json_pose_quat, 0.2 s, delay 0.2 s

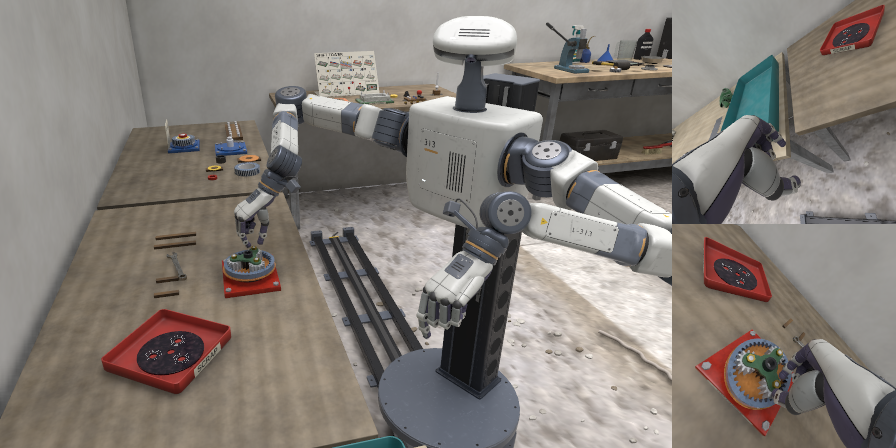R 480 -333 89, -1 0 -100, 96 -26 -1, 8, tips 15 31 125, 15 63 126, 7 44 74, -10 40 66, -21 39 60. L 494 276 163, 0 0 -100, -99 17 0, 32, tips 15 -14 124, 15 -79 126, 6 -43 74, -9 -40 66, -21 -39 60. Base. Camera 1109 682 705, -61 -67 -44, -74 67 -1
{"right": {"position": [0.480, -0.333, 0.089], "rotation": [0.003, -0.795, -0.607, 0.005], "gripper": 0.008, "thumb": [0.015, 0.031, 0.125], "index": [0.015, 0.063, 0.126], "middle": [0.007, 0.044, 0.074], "ring": [-0.010, 0.040, 0.066], "little": [-0.021, 0.039, 0.060]}, "left": {"position": [0.494, 0.276, 0.163], "rotation": [0.001, 0.643, -0.766, 0.001], "gripper": 0.032, "thumb": [0.015, -0.014, 0.124], "index": [0.015, -0.079, 0.126], "middle": [0.006, -0.043, 0.074], "ring": [-0.009, -0.040, 0.066], "little": [-0.021, -0.039, 0.060]}, "base": [0.000, 0.000, 0.000]}

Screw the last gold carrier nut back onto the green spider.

{"right": {"position": [0.481, -0.333, 0.084], "rotation": [0.000, -0.586, -0.811, 0.001], "index": [0.014, 0.064, 0.125], "ring": [-0.010, 0.040, 0.065], "little": [-0.021, 0.040, 0.060]}, "left": {"position": [0.495, 0.276, 0.163], "rotation": [0.001, 0.643, -0.766, 0.000], "thumb": [0.015, -0.014, 0.125], "ring": [-0.010, -0.040, 0.066]}}
